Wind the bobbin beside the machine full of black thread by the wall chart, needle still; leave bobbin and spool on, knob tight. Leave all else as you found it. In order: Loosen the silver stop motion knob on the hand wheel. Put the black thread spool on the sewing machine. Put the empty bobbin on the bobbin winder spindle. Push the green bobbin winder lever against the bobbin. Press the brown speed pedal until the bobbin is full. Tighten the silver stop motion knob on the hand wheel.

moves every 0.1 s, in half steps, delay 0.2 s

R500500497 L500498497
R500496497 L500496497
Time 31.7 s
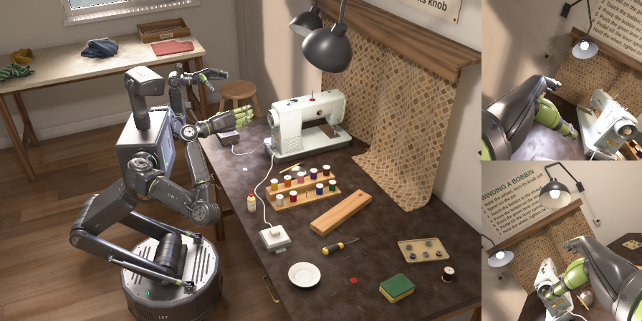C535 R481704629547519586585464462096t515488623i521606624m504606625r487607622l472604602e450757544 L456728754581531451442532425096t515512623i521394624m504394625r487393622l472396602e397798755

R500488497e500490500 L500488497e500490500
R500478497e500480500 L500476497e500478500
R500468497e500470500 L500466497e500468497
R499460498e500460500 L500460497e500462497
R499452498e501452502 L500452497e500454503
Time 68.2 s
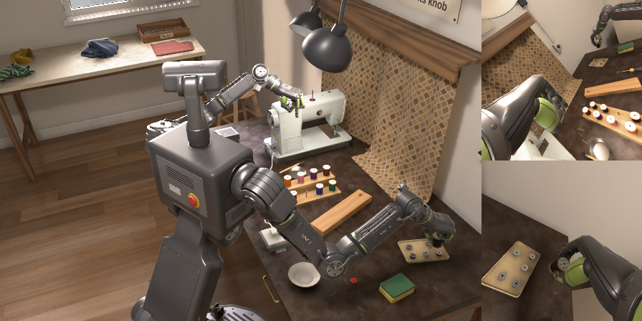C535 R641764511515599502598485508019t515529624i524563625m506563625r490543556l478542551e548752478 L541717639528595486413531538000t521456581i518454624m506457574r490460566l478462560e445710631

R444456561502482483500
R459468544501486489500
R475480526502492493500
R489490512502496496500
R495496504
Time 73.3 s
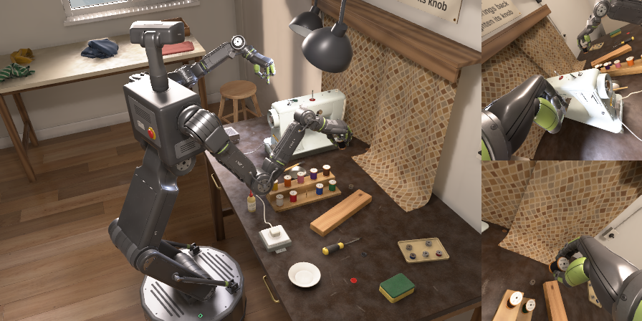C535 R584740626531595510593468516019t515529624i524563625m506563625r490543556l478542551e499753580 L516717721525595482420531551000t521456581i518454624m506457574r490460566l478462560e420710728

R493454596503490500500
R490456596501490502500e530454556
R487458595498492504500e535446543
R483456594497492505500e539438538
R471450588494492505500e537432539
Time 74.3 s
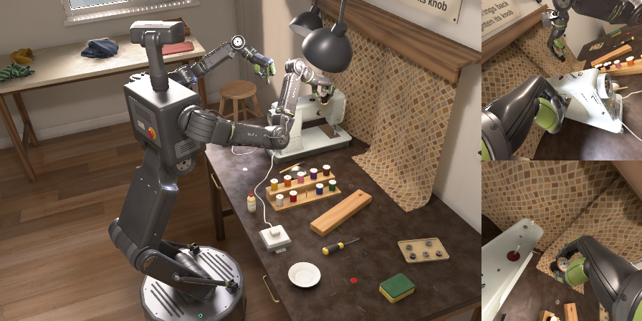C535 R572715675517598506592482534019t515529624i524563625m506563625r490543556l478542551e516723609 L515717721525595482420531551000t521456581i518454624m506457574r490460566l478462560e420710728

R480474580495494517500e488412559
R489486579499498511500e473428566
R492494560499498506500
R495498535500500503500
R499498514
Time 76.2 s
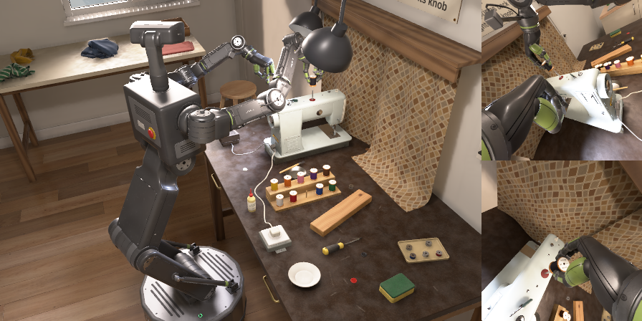C535 R565707698500600500592500539019t515529624i524563625m506563625r490543556l478542551e514694626 L515717721525595482420531551000t521456581i518454624m506457574r490460566l478462560e420710728

R497502490
R497504487
R499504486
R498504488
R499506493
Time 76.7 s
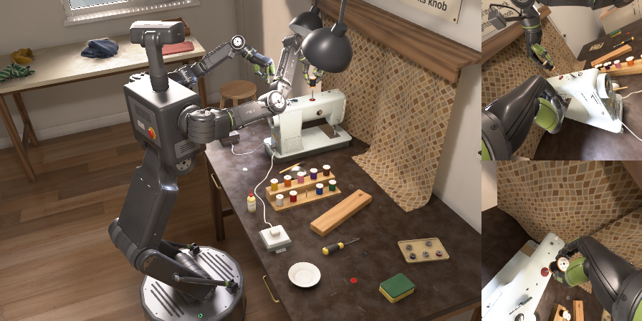C535 R565708696500600500592500539019t516529624i524563625m506563625r490543556l478542551e514696625 L515717721525595482420531551000t521456581i518454624m506457574r490460566l478462560e420710728

R499508496t501517495
R497508497
R497508497
R497510497
R497510497
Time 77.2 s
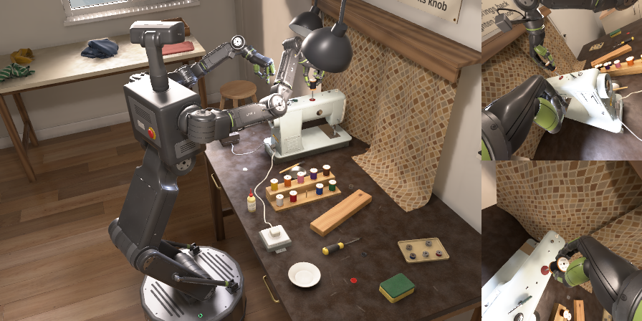C535 R565710695500600500592500539019t516529624i524563625m506563625r490543556l478542551e515698624 L515717721525595482420531551000t521456581i518454624m506457574r490460566l478462560e420710728

R499510498
R499510496
R499508496
R499508496
R497510497
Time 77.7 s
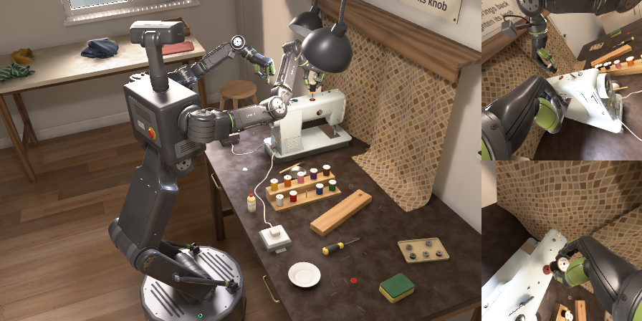C535 R565714695500600500592500539019t516529624i524563625m506563625r490543556l478542551e515701623 L515717721525595482420531551000t521456581i518454624m506457574r490460566l478462560e420710728

R497510497
R499510496
R499508496
R499508496
R497510497
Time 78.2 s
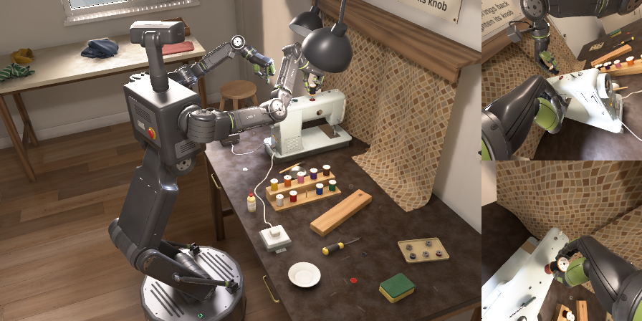C535 R565717696500600500592500539019t516529624i524563625m506563625r490543556l478542551e515703623 L515717721525595482420531551000t521456581i518454624m506457574r490460566l478462560e420710728

R497510497t500517495i499491497
R499510496
R499508496
R499508496
R499510496
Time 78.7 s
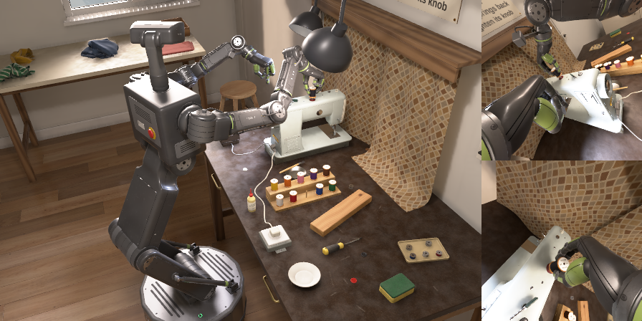C535 R565720696500600500592500539019t515529624i525563625m506563625r490543556l478542551e515705622 L515717721525595482420531551000t521456581i518454624m506457574r490460566l478462560e419710728

R497510497
R497510497
R497510497
R499508496
R499508496
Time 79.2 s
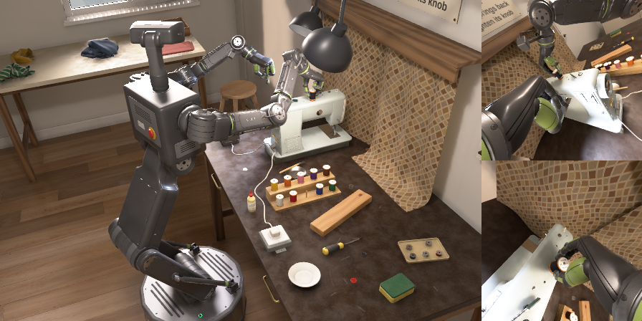C535 R565723696500600500592500539019t515529624i525563625m506563625r490543556l478542551e515707622 L515717721525595482420531551000t521456581i518454624m506457574r490460566l478462560e419710728

R499512496
R500498497500500500500
hold
hold
hold
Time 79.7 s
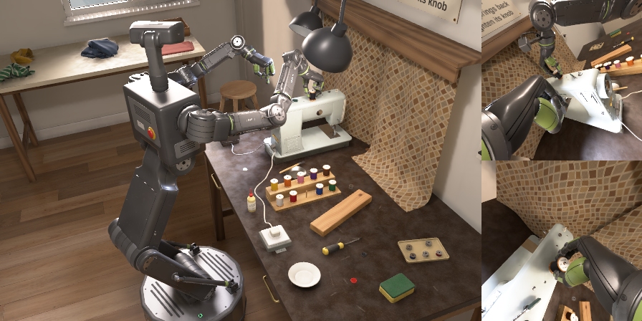C535 R565724696501600500592499539019t515529624i525563625m506563625r490543556l478542551e515708622 L515717721525595482420531551000t521456581i518454624m506457574r490460566l478462560e420710728

Rt503517495
hold
Rt502515496i498492498
Rt501507498i499497499m500497499
R499498496t499500500i500501500m500501500
Rt500497500i500502500m500503500
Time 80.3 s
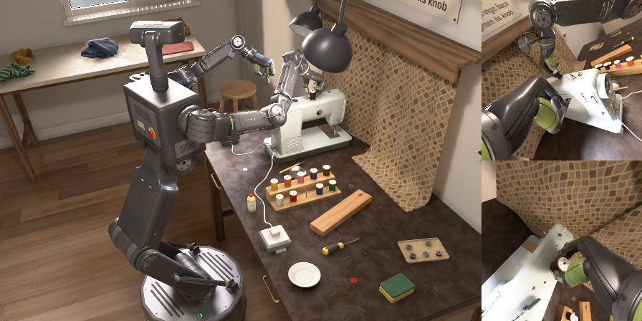C535 R565724696501600500592499539020t515529624i525563625m506563625r490543556l478542551e515708622 L515717721525595482420531551000t521456581i518454624m506457574r490460566l478462560e420710728

Rt500496500i500504500m500504500
R497498497t500488500i500512500m500513500r500499502l500499502
Rt500491500i499511500m500511500r500498506l500499503
Ri499507500m500507500r500499504l501497504
Rm500501500r500497504l501499505
Rr500498504
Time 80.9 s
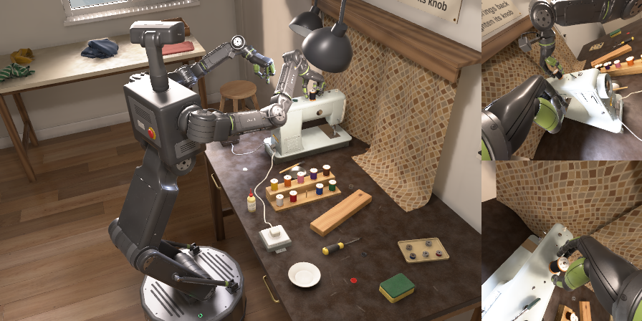C535 R565724695501600500592499539043t515518624i525575625m506576625r490542560l478540554e515708622 L515717721525595482420531551000t521456581i518454624m506457574r490460566l478462560e420710728

Rl500501503
Rr500500502l500500502
Rr500500502
R497488497r500501502
R499476496
R500458490
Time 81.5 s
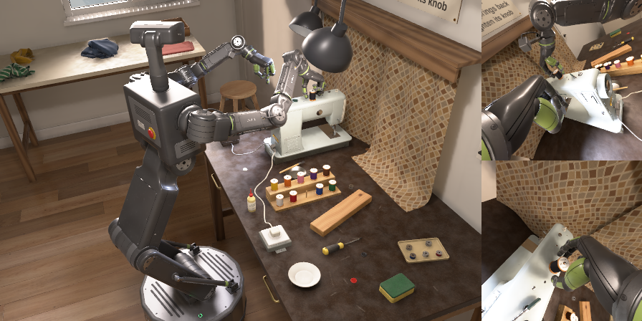C535 R565724695501600500592500539044t515517624i524576625m506576625r490539565l478539559e515708622 L515717721525595482420531551000t521456581i518454624m506457574r490460566l478462560e420710728

R499444483
R502456452502500496500
R507484414504500492500e534538431
R520516398508500488500e537560403
R534538405510498484500e523568401
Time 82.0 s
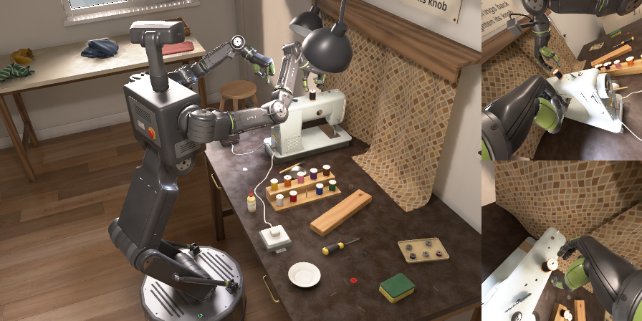C535 R565714691502600501592498539044t515517624i524576625m506576625r490540566l478539559e517705620 L515717721525595482420531551000t521456581i518454624m506457574r490460566l478462560e420710728

R545554419513498481500
R551566435515498480500
R553570441512498483500
R550572438509498485500
R548572435504500489500
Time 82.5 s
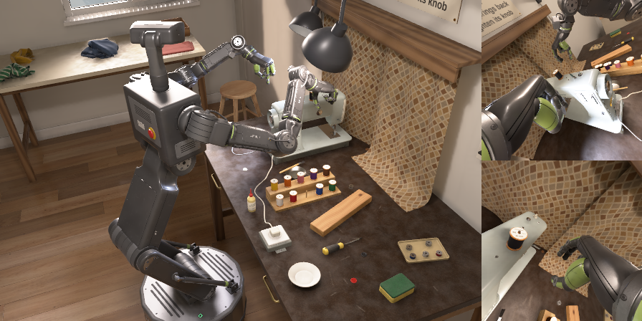C535 R576725668518598511590479539044t515517624i524576625m506576625r490540566l478539559e522723593 L516717721525595482420531551000t521456581i518454624m506457574r490460566l478462560e420710728

R545574435501500494500
R541574436499500498500
R538576433497500503500
R534576434494500508500
R531576433490502513500e499496467
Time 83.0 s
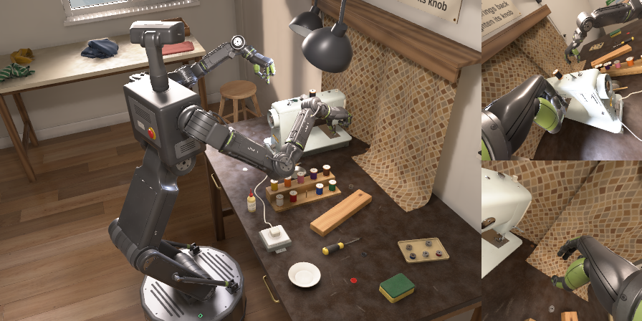C535 R589745651526596514587471539044t515517624i524576625m506576625r490540566l478539559e518734574 L515717721525595482420531551000t521456581i518454624m506457574r490460566l478462560e420710728

R525576433488502517500
R521576431488502523500
R515576436489502524500
R510574446489502522500
R504568463491502515500
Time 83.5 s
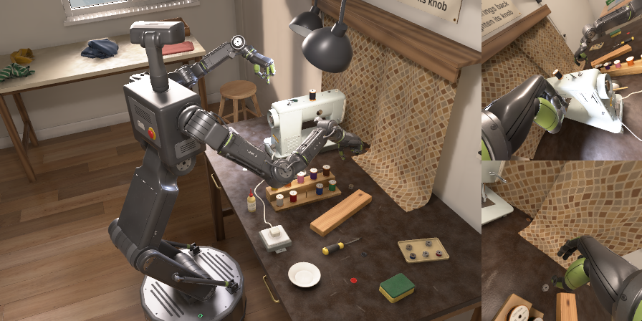C535 R597767632511599506591487540044t515517624i524576625m506576625r490540566l478539559e517733565 L516717721525595482420531551000t521456581i518454624m506457574r490460566l478462560e420710728

R499560483
R496556495498500501500
R496552498
R497542500500500500500
R496534501
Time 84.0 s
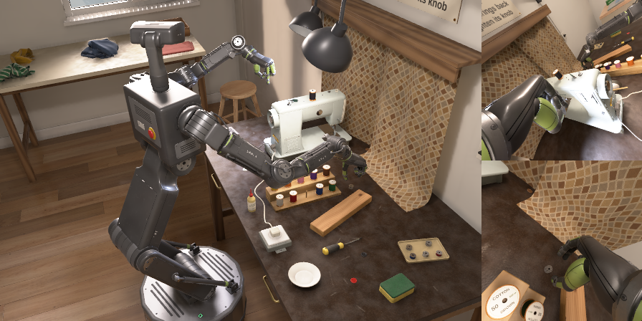C535 R599786623499600500592501539044t515517624i524576625m506576625r490540566l478539559e516735566 L516717721525595482420531551000t521456581i518454624m506457574r490460566l478462560e420710728

R497518500
R497504500
hold
hold
hold
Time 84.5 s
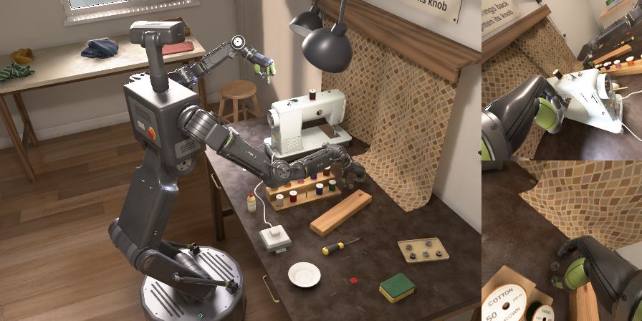C535 R599794623499600500592501539044t515517624i524576625m506576625r490540566l478539559e515737569 L516717721525595482420531551000t521456581i518454624m506457574r490460566l478462560e420710728

hold
hold
R497496503
hold
R497496503
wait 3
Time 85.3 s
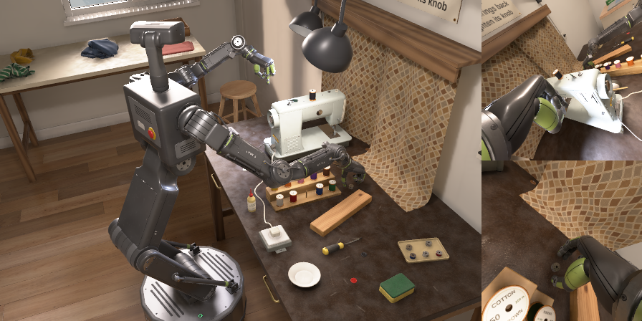C535 R598794624499600500592501539044t515517624i524576625m506576625r490540566l478539559e515737569 L516717721525595482420531551000t521456581i518454624m506457574r490460566l478462560e420710728

R499498498t500505500i500495500m500495500
R502502499
R503504497t500501500i499499500m500499500
R505504496t501506499i499497499m500498499r500500499
R503504497t500501500i500499500m500499500r500500499
R500508500t501506499i500496499m500496499r500500499l501500499
R497508500t501511498i500494499m500493499r500500497l501500497
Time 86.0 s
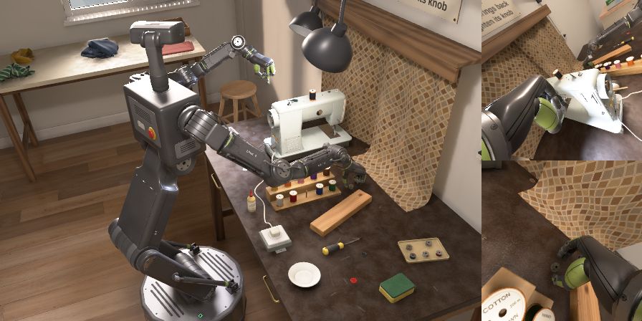C535 R600796623499600500592501539036t515521624i523572625m506572625r490540566l478539559e516737570 L516717721525595482420531551000t521456581i518454624m506457574r490460566l478462560e420710728

R497508500t500499500i500501500m500501500r500500501l500500501
R497508500i500503501m500503501
R497508500r500500502l500500502
R496498498t499496501i500503501m500503501
Rt500496501i501504501
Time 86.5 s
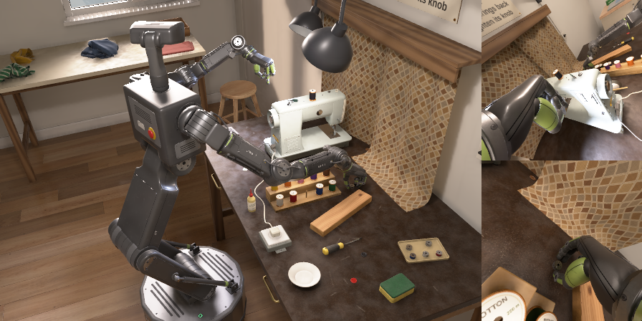C535 R600798623500600500592500539028t515526624i523568625m506569624r490540566l478539559e515737572 L515717721525595482420531551000t521456581i518454624m506457574r490460566l478462560e420710728

R497498500t500498501
hold
Rt500501500
Ri500501500
Rt500507500i500495500m500495500
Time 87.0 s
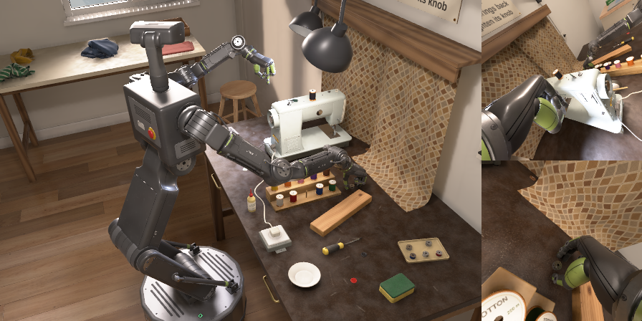C535 R600798623500600500592501539035t515522625i524572626m506572625r490540566l479539560e515737572 L516717721525595482420531551000t521456581i518454624m506457574r490460566l478462560e420710728

R497500503t500506500
R497500505t500506500i500494500m500495500
Rt500506500i500494500m500495500
Rt501506500i500494500m500495500
Rt501506500i500494500m500495500
R497502500t501507499i500494500m500495500
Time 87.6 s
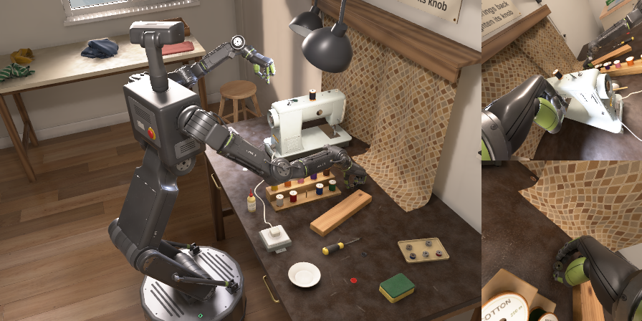C535 R600798624499600500592501539020t514529625i524564626m506564625r490540566l479539560e516737572 L515717721525595482420531551000t521456581i518454624m506457574r490460566l478462560e420710728

Rt500503499i499498500m500495500
Rm500495500
Rt501506499i499496499m500499499
Rt502511497i499494498m500499498r500500498l500500498
Rt502515496i499492498m500498498r500500497l501500497
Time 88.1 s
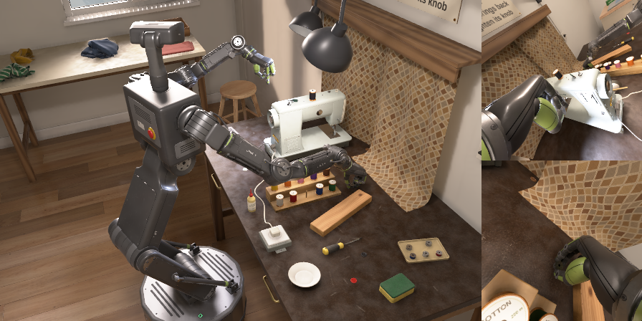C535 R600798624500600500592500540012t514531625i524560626m506557626r490540566l479539560e516737572 L515717721525595482420531551000t521456581i518454624m506457574r490460566l478462560e420710728

Ri499492497m500496498r500500497
R496496498t502517494i498489496m499494497r500500497l501501497
R496486498t504522492i497486495m499492496r500500497
R497464500t504519493i497487495m500494497r500500497l500500498
R498440501t504514495i498488496m500497499r500500497l500500498
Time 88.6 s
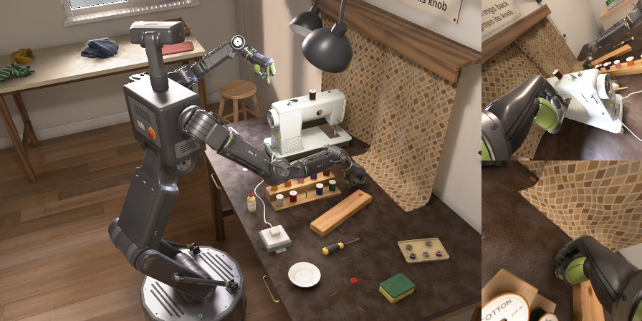C535 R600798624499600500592501539007t513536624i524559626m506556624r490540562l479540556e515737572 L516717721525595482420531551000t521456581i518454624m506457574r490460566l478462560e420710728

R498422507502502496500l500500498
R496414524506502488500r500501497l500501498
R493412539508504481500l500501498
R486414553511506476500
R478416559514506476500t505513496i496487495m500498499r499501499l500501499
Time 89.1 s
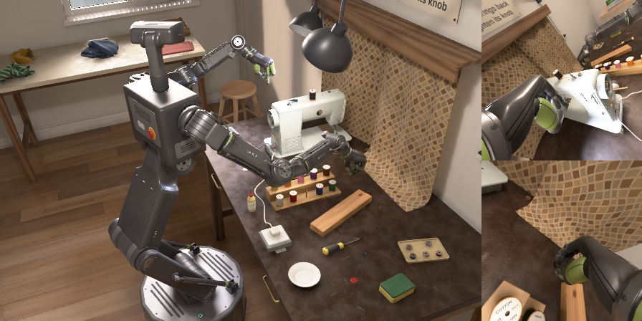C535 R600780628506600502592494538006t513537623i525560626m506555624r490541558l479541552e516735568 L516717721525595482420531551000t521456581i518454624m506457574r490460566l478462560e420710728

R471420560514504479500t505515495i496486495m500497499
R466420559510506484500r500501499
R463422559508506491500m500498499r500502499
R458422560506506495500
R456422559504508499500t505517494i496485494
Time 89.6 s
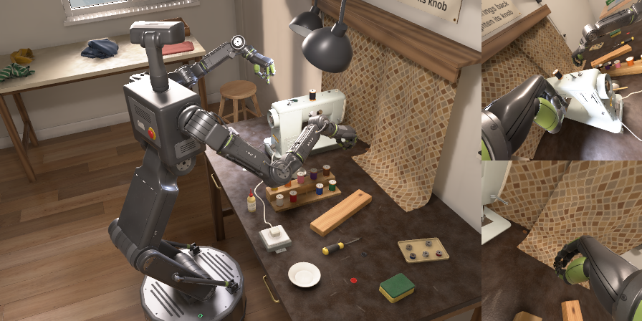C535 R594758644525596512591473531006t513536624i525560626m506555624r490542556l478542551e515737570 L516717721525595482420531551000t521456581i518454624m506457574r490460566l478462560e420710728

R453424556502508506500
R449426555499510511500i497484494e516468567
R442428552494510515500t505515495i498485494m500499500
R441428551490510519500t505514495
R442436555486510521500t506515495
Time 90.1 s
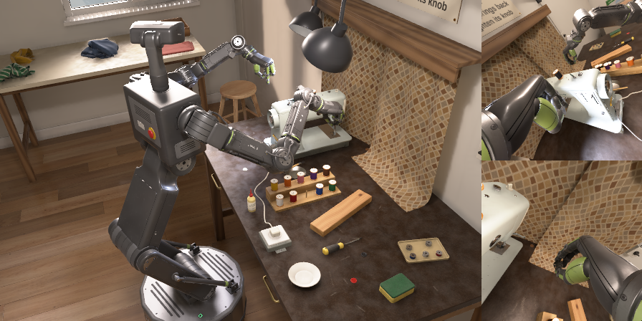C535 R582738660522597512594476523006t514536624i525560626m506555623r490543556l478542551e518733585 L516717721525595482420531551000t521456581i518454624m506457574r490460566l478462560e420710728

R452448568486508521500t506517494i496485494m500498499
R467466576488504520500
R486484578493502513500
R499496568496502508500t506518494i495484494m500497499
R502500547499500506500t506519493i495483494
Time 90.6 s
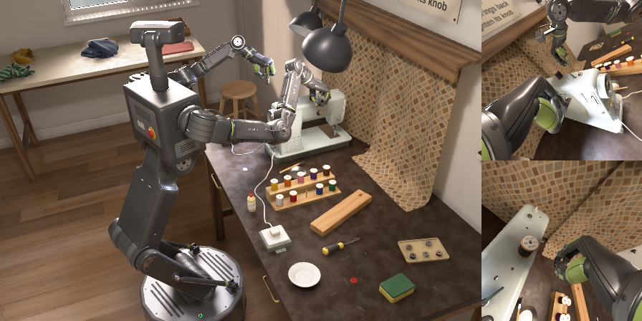C535 R569725678503600500598497518006t514536624i525559626m506555624r490543556l478542551e518718610 L515717721525595482420531551000t521456581i518454624m506457574r490460566l478462560e420710728

R502500524t506520493i496482493
Ri497482493
hold
hold
hold
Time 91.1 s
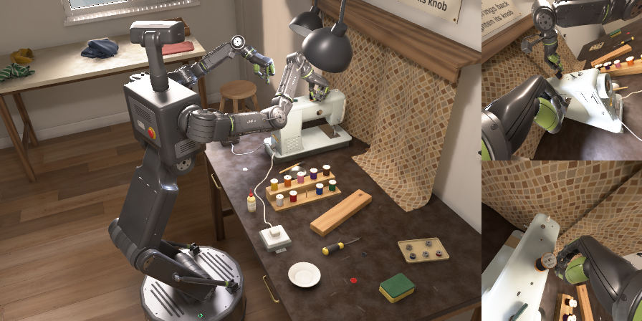C535 R570725687500600499598500517006t515537624i524560626m506554624r490543556l478542551e515709621 L515717721525595482420531551000t521456581i518454624m506457574r490460566l478462560e419710728

Rt504517494i498484494m500499500
Rt504513496i498486495m501501501
Ri498484494
Rm500501500
R499498496
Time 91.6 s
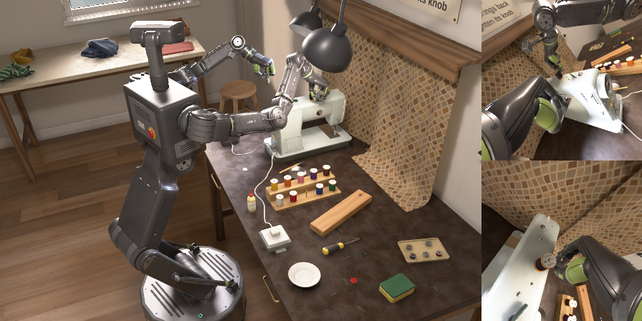C535 R570725687500600500598500517007t515536624i524560626m506555624r490543556l478542551e515710620 L515717721525595482420531551000t521456581i518454624m506457574r490460566l478462560e419710728

hold
R499498496
hold
Rt504515495m500499500
Ri496484493m500498499
R497498503t505516494
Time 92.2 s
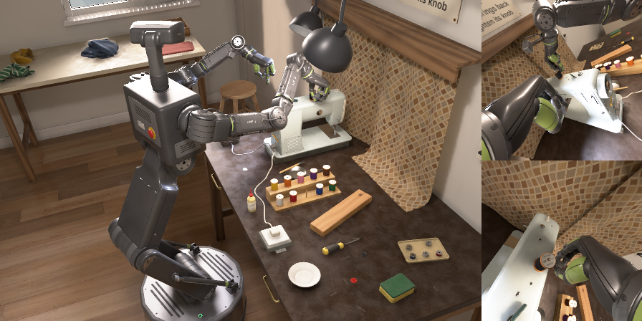C535 R570725687500600500598500517007t514536624i525559626m506556624r490543556l478542551e515710620 L515717721525595482420531551000t521456581i518454624m506457574r490460566l478462560e420710728

R495498509
R493498511t507517494
R492498506i495484494
R493496504
R494496502t507518493i495483493
